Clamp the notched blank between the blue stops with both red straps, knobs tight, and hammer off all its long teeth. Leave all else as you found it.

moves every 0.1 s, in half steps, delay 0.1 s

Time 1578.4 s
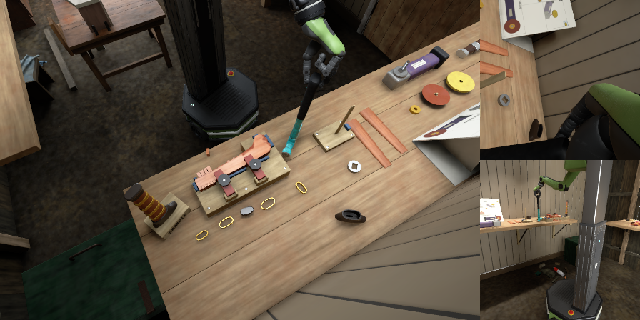C565 R546630364481587455592500462012t517527624i517562625m506545562r490543555e483605443

R500512502
hold
hold
hold
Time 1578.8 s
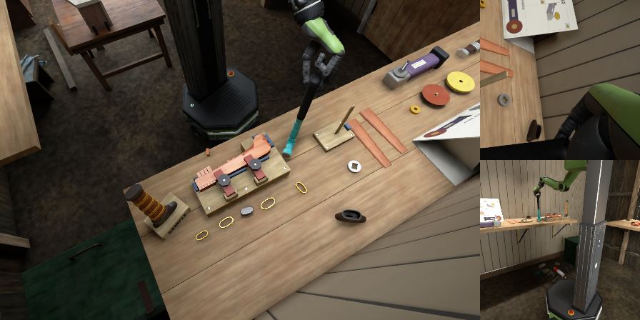C565 R546630364482586452593500464012t516527624i517562625m506545562r490543555e483606443

R496508491498500502500
R489508482495500503500
R486506477495500503500
R486508479495500503500t501516496i501484495
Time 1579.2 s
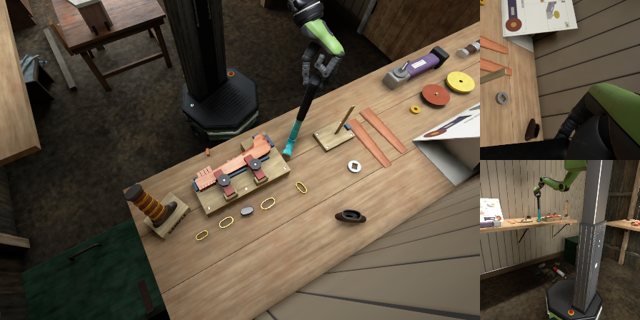C565 R545630362481585450593500465012t516527624i517562625m506545562r490543555e482605442

R491508486t500506499i500494499
Rt500499500i500501500
Rt501498500i501502500
Rt501497500i501503500
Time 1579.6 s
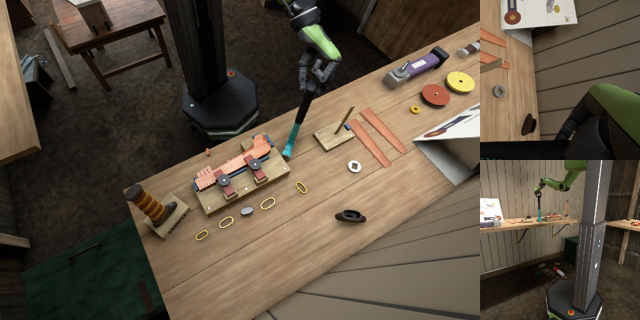C565 R544631359481583449594500465014t515525624i516564626m506545562r490543555e481605442

Rt501496500i501504500
Rt500489500i500512500m500499505r500498505
Rt499486500i499517500m500499506r500497506
R500498500t499490500m500500507r500498506
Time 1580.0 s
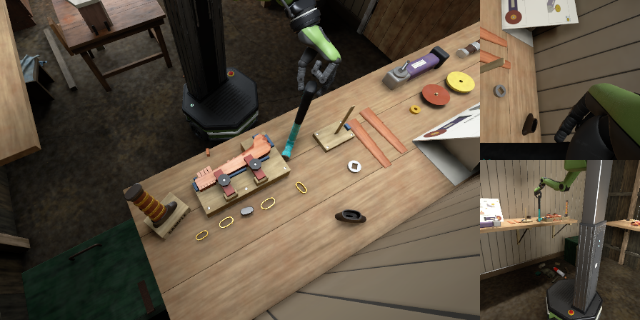C565 R544631359480584449593500465026t516517624i517573626m506544565r490541558e481605442

Rm500500506r500500506
Ri499502499m500500505
hold
R500496500m500500502r500500501
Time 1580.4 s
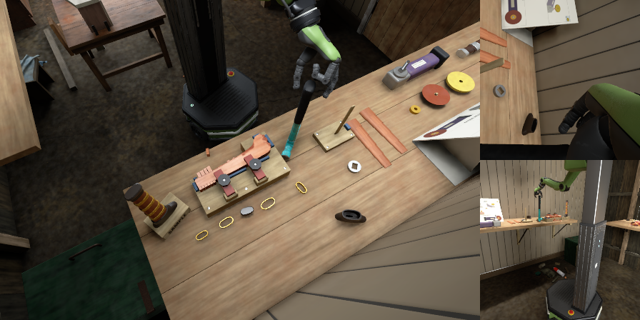C565 R544631359480584449593500465039t515510624i515583625m506544573r490540565e481605442

R500476500
R500454500
R500442500498500500500
R500446502
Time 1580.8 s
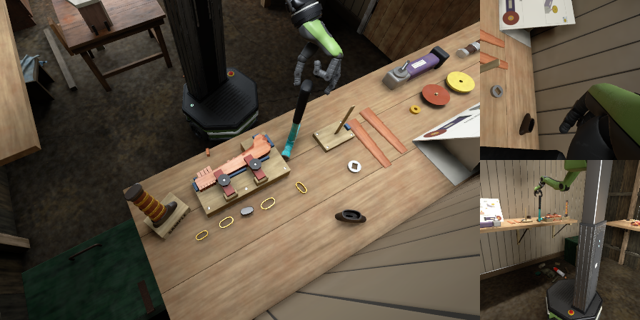C565 R544625359480583448593500464039t515510624i515584625m506544574r490540566e482604440

R500466502
hold
hold
hold
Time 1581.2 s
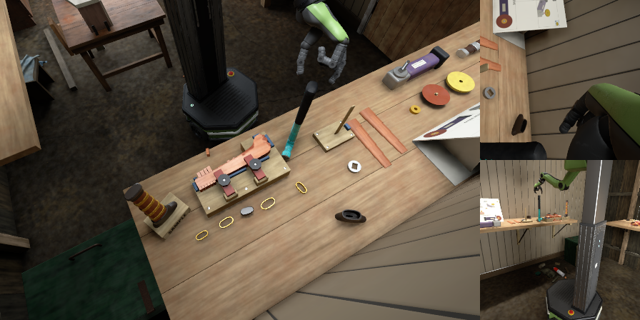C565 R544619360480583448593500464039t515510624i515584625m506544574r490540566e483603440

hold
hold
R499496504491492502500
R500494510481482504500
